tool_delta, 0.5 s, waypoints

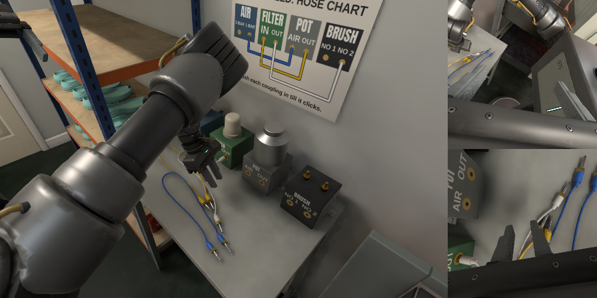R -17 551 490, 42 89 -19, -43 1 -90, 27. L -409 169 458, 65 50 -58, -53 -24 -81, 110. Camera 631, 1 66 75, 100 -2 0

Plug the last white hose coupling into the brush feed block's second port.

R516557528466496566500 L500500501500500500500
